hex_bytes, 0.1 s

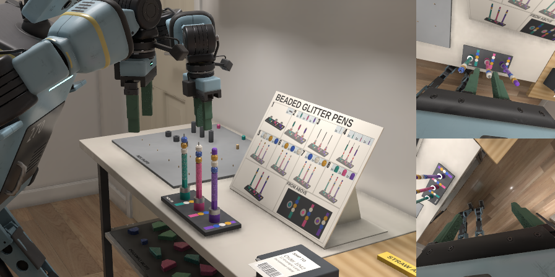R -132 321 1177, 0 100 0, -11 0 -99, 110. L -11 421 1484, 5 100 2, 48 -1 -88, 28. Base. Camera 1454, 0 30 96, 100 0 0

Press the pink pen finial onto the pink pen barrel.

80080080080080080000084A6E38457FE814801BF6800800800
